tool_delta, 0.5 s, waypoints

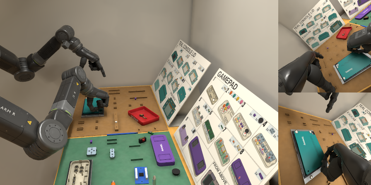R -184 521 976, 1 100 1, 72 -1 70, 0, tips 18 39 104, 21 50 105, 6 44 68, -10 41 60, -21 40 54. L -230 407 1130, 0 100 0, -100 0 -7, 72, tips 15 12 123, 16 -106 123, 7 -43 75, -10 -41 66, -21 -38 59. Base. Camera 538, 0 41 91, 100 1 0

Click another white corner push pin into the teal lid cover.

R500500493501499500501t501511496i501490495m500500498r499500499l500501499 L499498501500500500499t500500500i500499500m500500500r500500500l500500499 B500500500
